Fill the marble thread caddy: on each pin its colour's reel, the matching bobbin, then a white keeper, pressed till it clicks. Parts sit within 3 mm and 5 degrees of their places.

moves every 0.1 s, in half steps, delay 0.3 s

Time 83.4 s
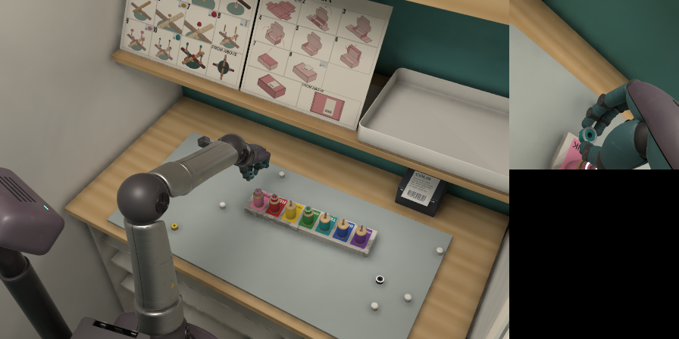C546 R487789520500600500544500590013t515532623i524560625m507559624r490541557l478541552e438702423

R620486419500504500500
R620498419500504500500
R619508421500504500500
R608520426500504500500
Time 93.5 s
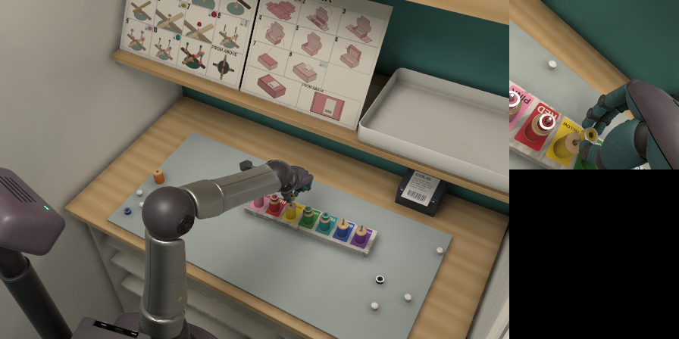C546 R513791500501600504545496589012t516533624i524560625m506561625r490543556l478542551e451701413

R499528498
R500522498t500512497i499493498
hold
hold
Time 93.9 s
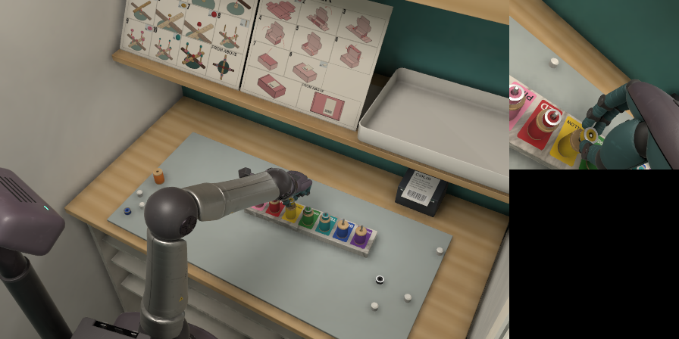C546 R513796500502600506545494589012t516533624i524560625m506561625r490543556l478542551e453701413

R499500498
hold
Rt500511497i499495498m500494497
Rt500510497
Rt500505499i499498499m500497499
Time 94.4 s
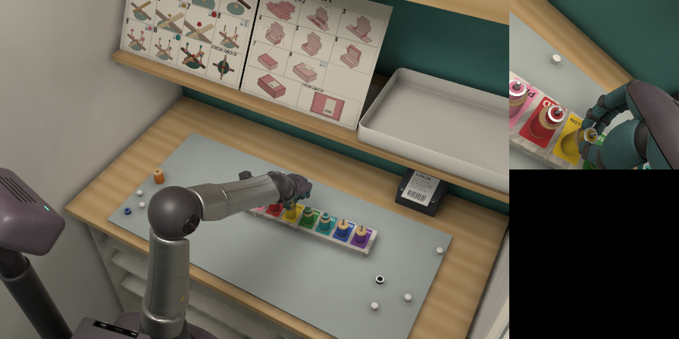C546 R513798500502600506545494589012t516532624i524559625m506560625r490543556l478542551e454701414

Rt501500500i500500501m500499500
R499490498t500498500i500502500m500502500
R500480498t500496500i500504500m500504500
R495460497t500490500i500511500m500510500r500499502l500499501
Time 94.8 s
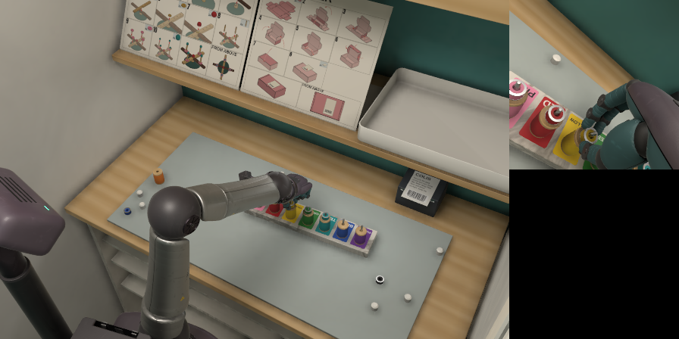C546 R513798500502600506545494589013t515532624i524560625m507561625r490543556l478542551e454701414

R486438497500498500500t500487500i500515500m500514500r501497503l501498505
R463424493t500490500i500511500m500510500r500499505l500499503
R433420489498496501500r500499503l501499505
R403432485498494501500r500501505l500500503
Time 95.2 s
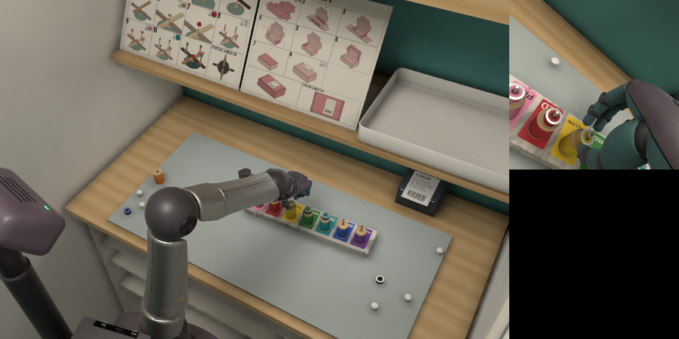C546 R512794500502600506545494589028t516525625i524568626m507568626r490542557l478541551e453701413

R381452482498494501500r500499505
R369474479498494501500i499500500r500499504l500500502
R363494479498494501500t500501500r500500502
R363508479498494501500r500500501
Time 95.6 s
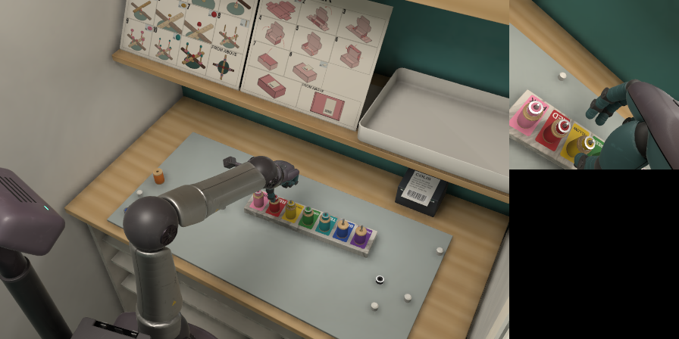C546 R501783498502600505543494590044t515517624i524576626m507576625r490541562l478540557e444699405

R365520480498494500500
R367528480498494501500l501499501
R367534480498494501500
R369540481498494501500
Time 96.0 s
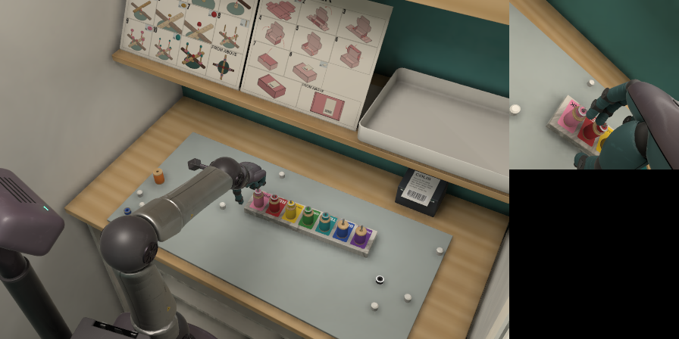C546 R479781495501600504540496592043t515518624i523576626m507576625r490540566l478540558e436698394

R369546479
R373552480498494501500
R374556482
R376562483498494501500
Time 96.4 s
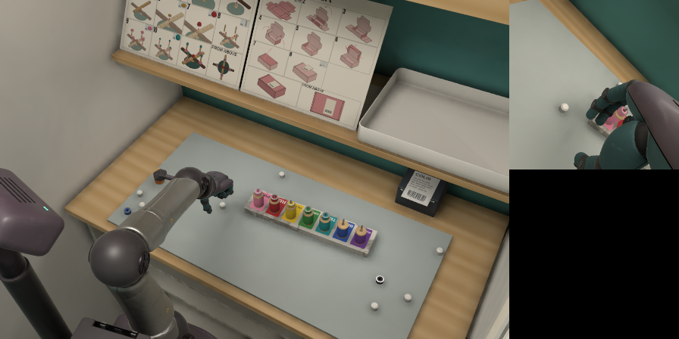C546 R458787492501600503537497593043t516518624i523576626m507576625r490540566l479539559e433698387

R378566483498494501500
R387568483
R399564484500496502500
R418556489500496502500
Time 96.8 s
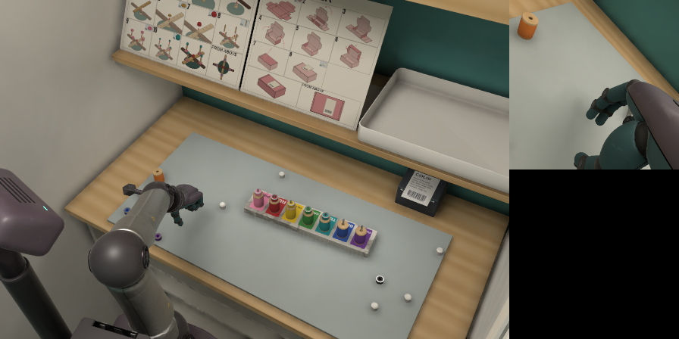C546 R437796490501600502534498594043t516518624i523576626m507576625r490540566l479539559e433698386

R438546490
R460532494500498502500
hold
R492506498
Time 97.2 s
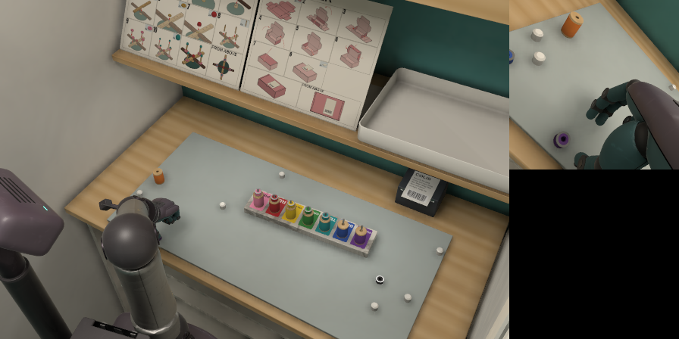C546 R421807487501600500531499595043t516518624i523576626m507576625r490540566l479539559e437698395

hold
hold
hold
hold
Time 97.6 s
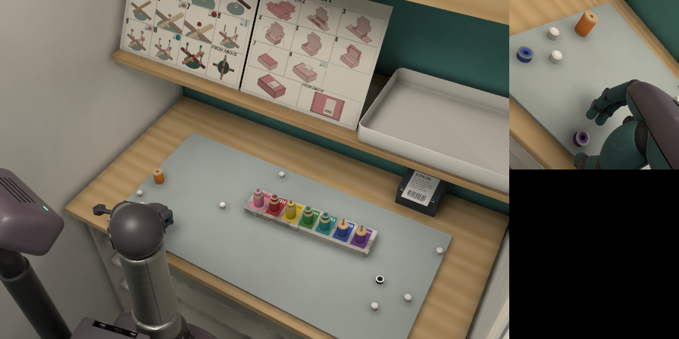C546 R417810487500600500531500595043t516518624i523576626m507576625r490540566l479539559e439698401

hold
R504500499
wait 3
R502514499t499506500i500493500m500494500
R502526499t499512500i500487500m500488500
R500530498t500512500i500487500m500487500
R500524498t500511500i500493500
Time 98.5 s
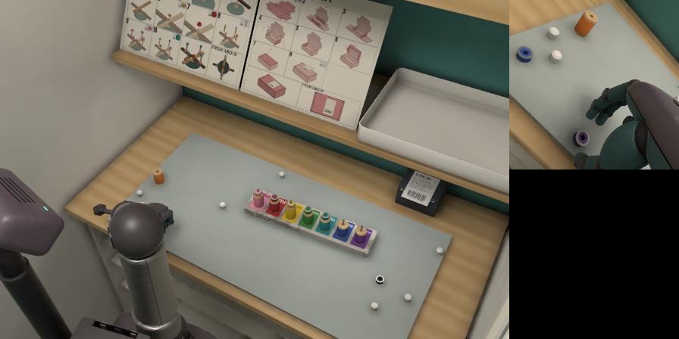C546 R417810487500600500531500595043t516518624i523576626m507576625r490540566l479539559e439698401

R500514498t500504500i500495500m500494500
Rt500501500
Rt501504498i500496498m499497498
R505500497t501511496i499495498m499496497r500500497l500500498
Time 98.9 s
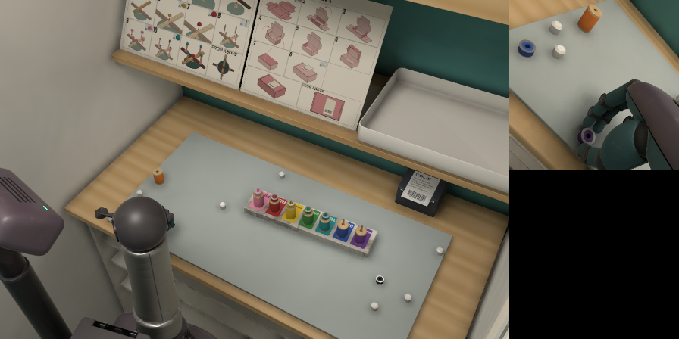C546 R417814487500600500531500595017t515531625i523563626m507563626r490540566l479539559e440698406

R516494496t501513496i499495498m500496497l501500497
R534484496t501513496i499495498m500495498r500500497
R564476494500502502500i499494498m500494498r500500497l501501497
R591472492500504502500r500500497
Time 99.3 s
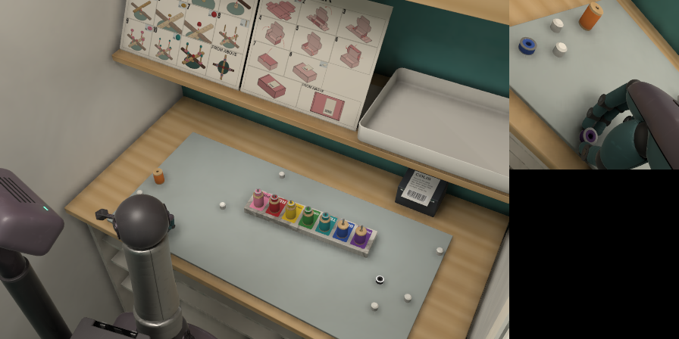C546 R417815487500600500531500595014t515532624i524560625m506561625r490540565l479539559e440698407

R616470490500506500500r500500497l500500498
R631466488500506500500r500500497l500500498
R639464488500506500500
R644464487502506499500r500501498l500501498
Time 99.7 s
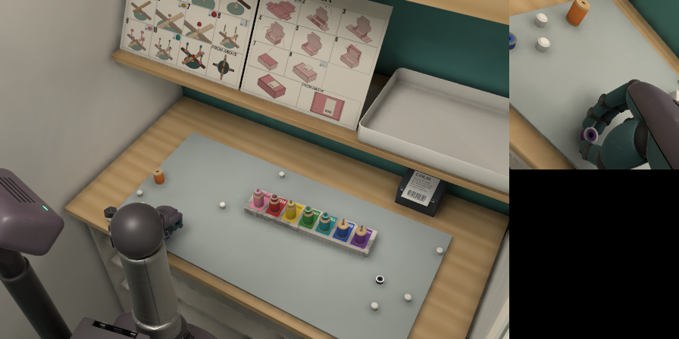C546 R426812486500600500532500595013t515533624i524560625m506561625r490540561l479540555e439698400

R643464489502506499500
R644466487500506498500
R644464487500506498500r499501499l500501499
R646466486
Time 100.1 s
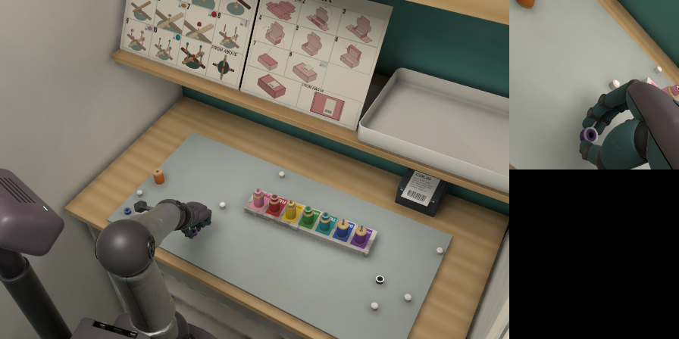C546 R447807485499600500535501594013t515533624i524560625m506561625r490540558l479540553e435698391

R646466486500504500500
R646468488500504500500r500501499
R644468487500506500500
R644470487500506498500
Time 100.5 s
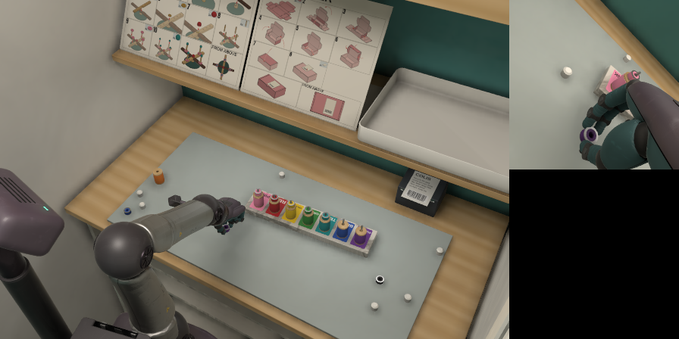C546 R470802483500600500539500592013t515533624i524560625m506561625r490541557l478542551e435698391

R644470485500506498500
R646472486500506498500
R646472488500506498500
R644474487500506498500
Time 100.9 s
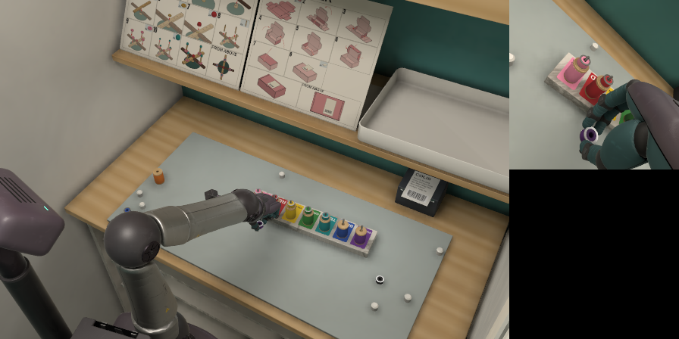C546 R493796481499600500542500591013t515533624i524560625m506561625r490542556l478542551e438698397

R644476487500506500500
R644478485500506500500
R646480486500506500500
R644484487500506498500
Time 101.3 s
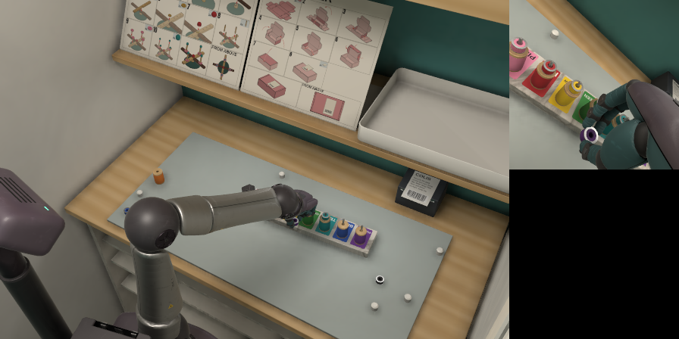C546 R517792480500600500545500590013t515533624i524560625m506561625r490542556l478542551e446699406

R633492487500506498500
R616498489
R589506490500504500500
R564512494
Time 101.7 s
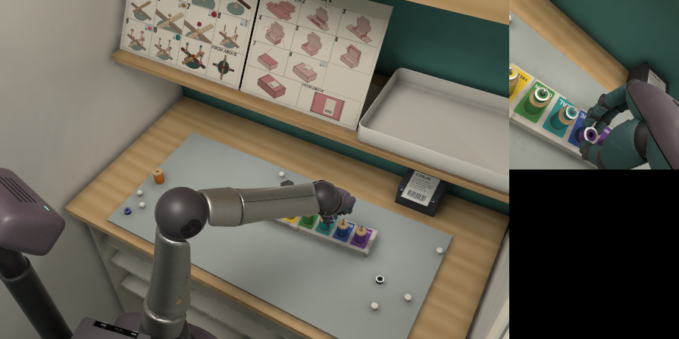C546 R541789478499600500547500588013t515533624i524560625m506561625r490542556l478542551e459703415

R536510495
hold
hold
hold
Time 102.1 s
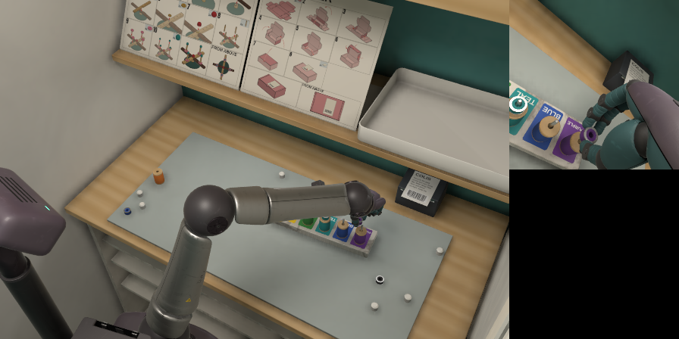C546 R557789476499600500549501587013t515533624i524560625m506561625r490542556l478542551e470708420

hold
Rt500511496r500501499
hold
R494498499
hold
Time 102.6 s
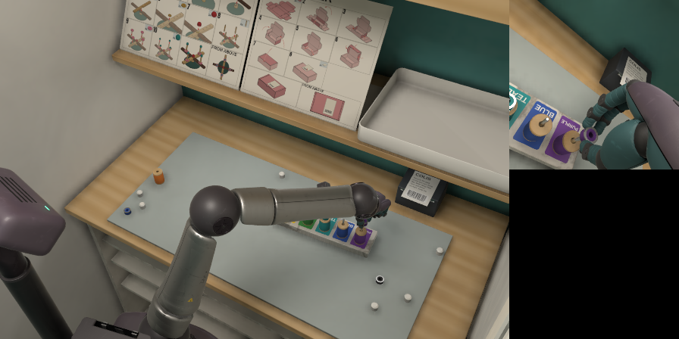C546 R560790476499600500550500587013t515533624i524560625m506561625r490542556l478542551e472709420

hold
hold
hold
R496504499501500494500
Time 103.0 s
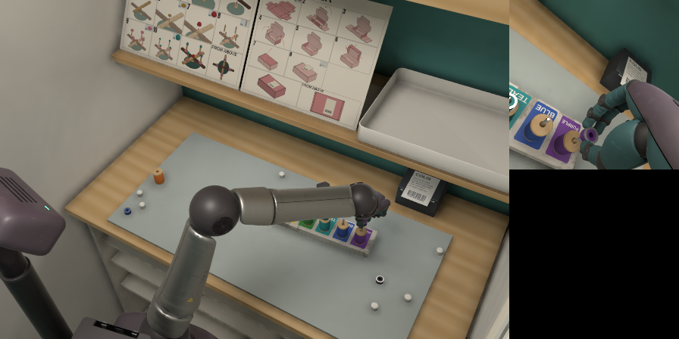C546 R559790476500600500550500587013t515533623i524560625m506561625r490543556l478542551e472709420

R494510499502500490500
R494516499502500490500
R496522499
R498528500
R499532498
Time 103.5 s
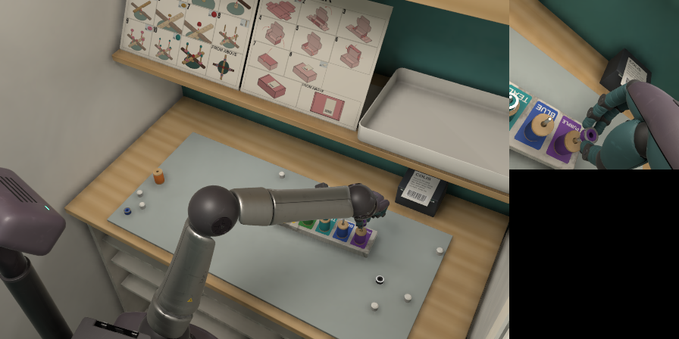C546 R559791476502600500550499587013t515533623i524560625m506561625r490543556l478542551e471708420

R499526498
R499520498
hold
hold
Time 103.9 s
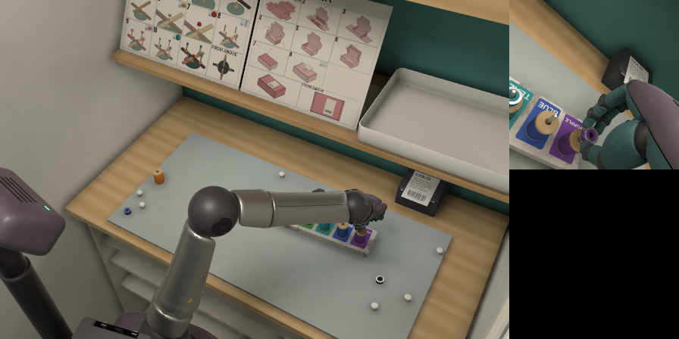C546 R559795476504600501550497587013t515533623i524560625m506561625r490543556l478542551e471708420

hold
hold
Rt500508498i499495499m500495498
R498496500t500503499i500498499m500498499
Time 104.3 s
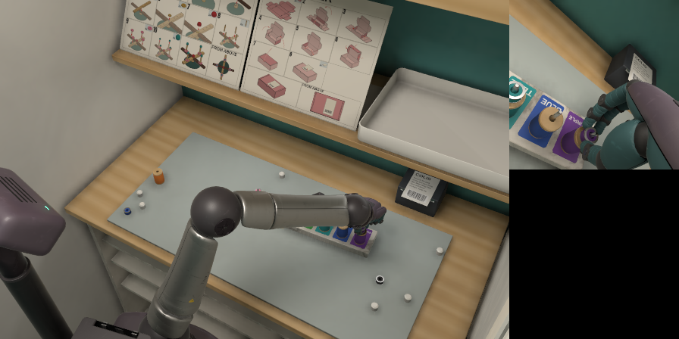C546 R559798476504600501550497587013t515533623i524560625m506561625r490543556l478542551e472709420

R498486500t500499500i500501500m500501500
R496470499t500497500i500504500m500503500
R487448501t500495500i500505500m500505500
R470428503500498500500t500486500i500514500m500515500r500498504l501498502
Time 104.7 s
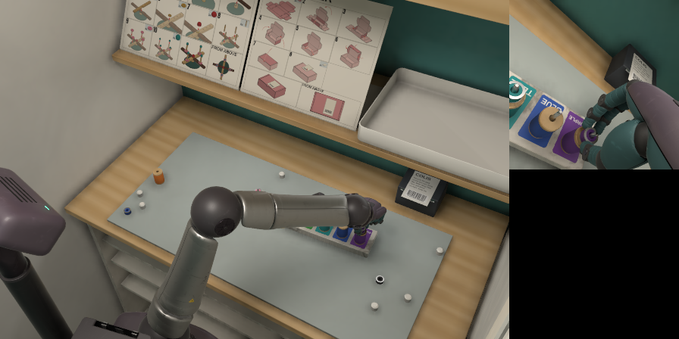C546 R559798476504600501550497587014t515532624i524560625m506561625r490543556l478542551e472709420

R440420507500496500500t500489500m500512500r500499504l501497503
R410420512500494500500t501493501r500498507l500498505
R384434516500492500500
R369448520500492502500r500500504l500500502
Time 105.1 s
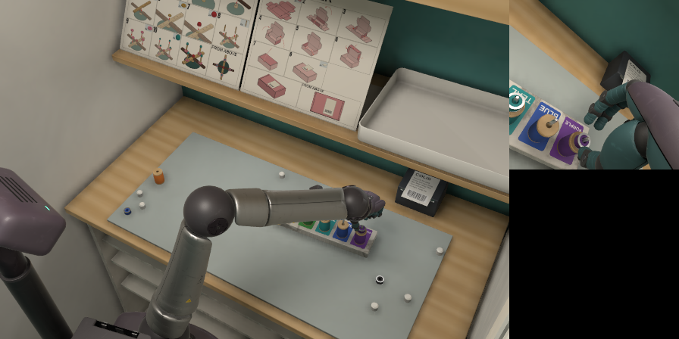C546 R556790477504600501549497587034t514522624i524571625m506572625r490541558l479540552e469707419

R363466521500492502500t500499500r500500502l501500502
R358478522500492502500r500500502
R358486522500492502500r500500502l500500502
R356492523l500500502
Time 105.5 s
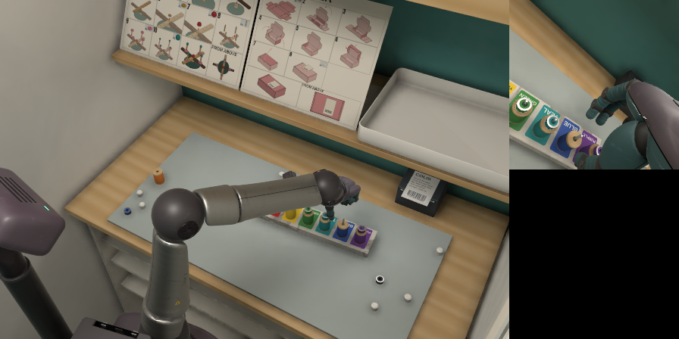C546 R538779480504600501546497589043t515518625i524576625m506576625r490541564l478539556e456701412

R356500521500494502500r500500501
R358504522500492502500
R358510523500492502500
R358512523500492502500
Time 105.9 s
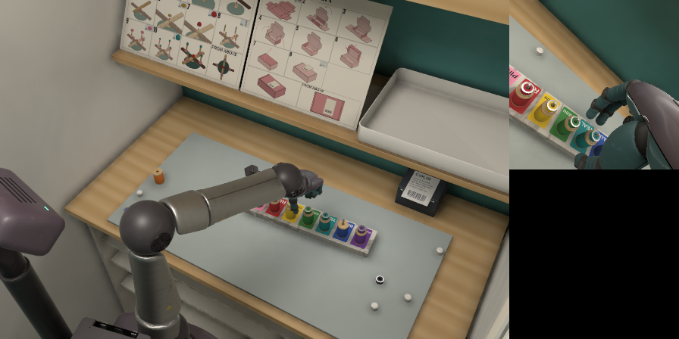C546 R515777484503600501543498590044t515517624i524576625m506576625r490541566l478539559e443698403

R358516523500492500500
R360518524500492500500
R360520524500492502500
R360522524500494502500
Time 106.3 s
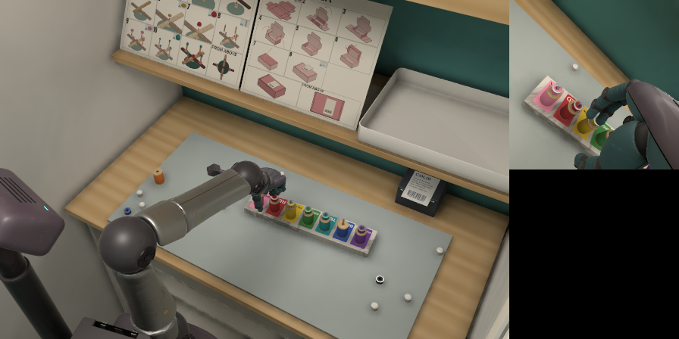C546 R492779488503600501539498592044t515517624i524576625m506576625r490540566l479539559e436698393

R360524524500494502500
R362526524500494502500
R362528524500492502500
R363532527
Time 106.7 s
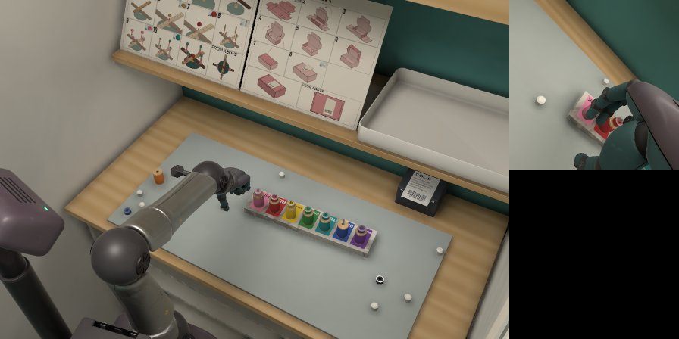C546 R469782492503600500535499594044t515517624i524576625m506576625r490540566l479539559e434698388

R363534527501492502500
R363536527501494502500
R363538527501492502500
R364540529501494502500
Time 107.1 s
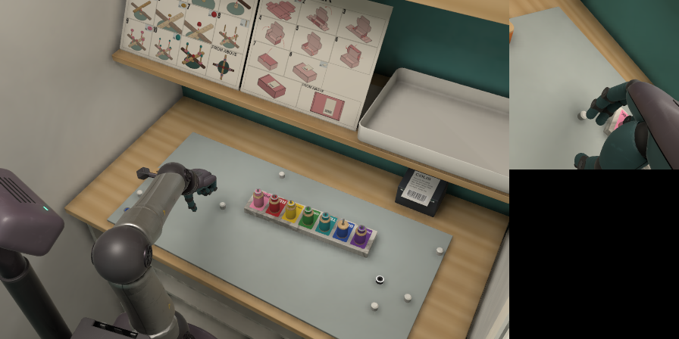C546 R447787496502600500531499595044t515517624i524576625m506576625r490540566l479539559e434698388

R366542530500494502500
R368544532500494502500
R369548535500494502500
R373552536501492502500
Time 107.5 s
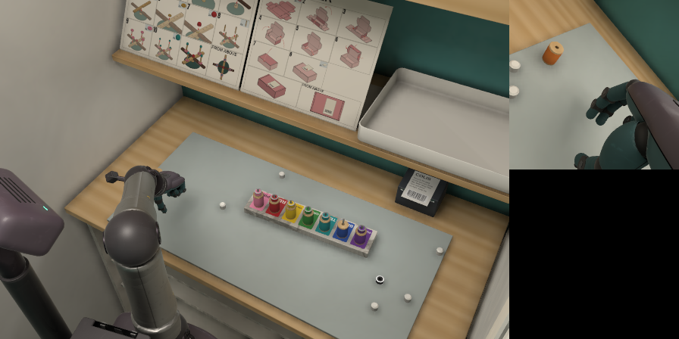C546 R424794501502600500527499596044t515517624i524576625m506576625r490540566l479539559e438698397

R388556535
R405554531501494502500
R433548528
R457540522
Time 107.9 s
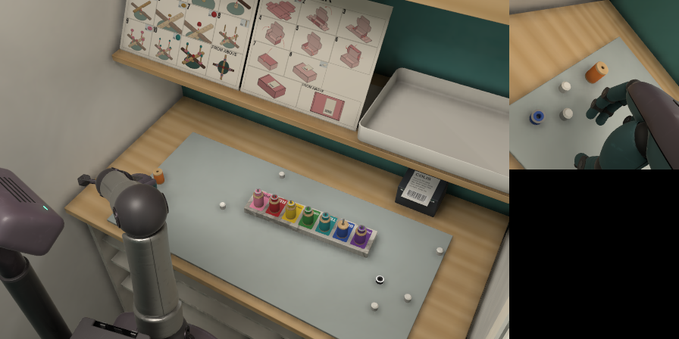C546 R403802507501600500523500597044t515517624i524576625m506576625r490540566l479539559e439700414

R478524515
R490512506500498500500
hold
hold
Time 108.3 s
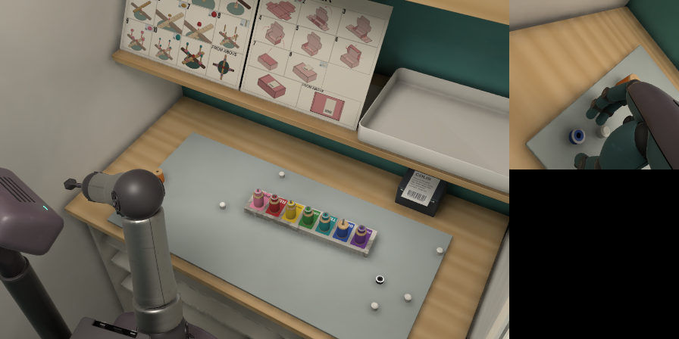C546 R392810511501600500521500598044t515517624i524576625m506576625r490540566l479539559e435704428

hold
hold
hold
R503498497
R505498497
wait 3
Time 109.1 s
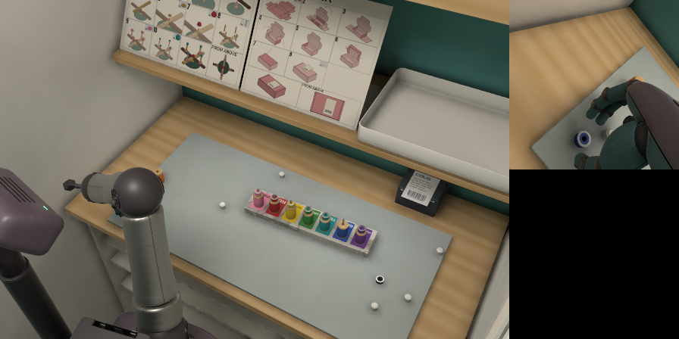C546 R391811512501600500521500598044t515517624i524576625m506576625r490540566l479539559e434705431

R501510496501500502500t500506500i500495500m500494500
R501522496t500512500i500488500m500488500
R501528496t500512500m500488500
R499522496t500511500i500489500m500489500
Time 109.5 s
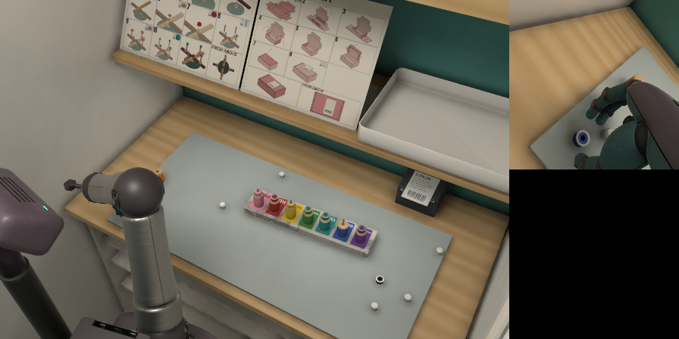C546 R392811512501600500521500598043t515518624i524576625m506576625r490540566l479539559e434705430

R501512496t500502499i500499499m500499499
Rt501507498i499496499m500497499r500500498l500501498
Rt501512496i499495498m500495497r500500497l501500497
R501496496t501512497i499494499m500493498l501501497
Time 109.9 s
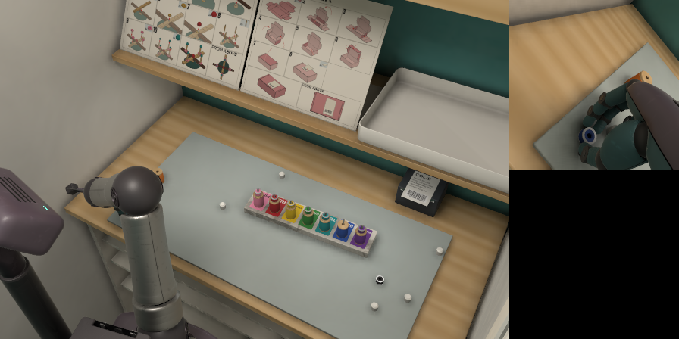C546 R391815512500600500521500598016t515531625i524562625m506562625r490540566l479539559e433706432

R501484488i499494499r500500497l501501498
R504468478500502500500r500500497l501500498
R522450462500504500500t501511497i499494498m499494498r500500497l500500498
R546438448500506500500r500500497l500500498
